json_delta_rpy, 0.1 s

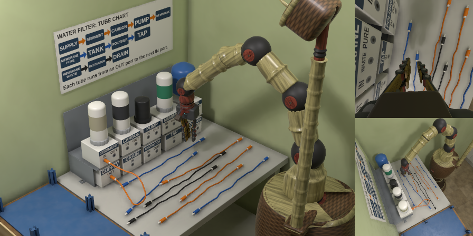R 623 -80 108, 1 -17 -99, -99 -11 1, 20. Camera -545 1661 1418, 50 -70 -50, -81 -58 0

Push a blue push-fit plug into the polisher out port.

{"arm": {"position": {"x": -2.4, "y": -8.4, "z": -6.2}, "rotation": {"roll": 0.1, "pitch": -0.4, "yaw": -1.7}}}
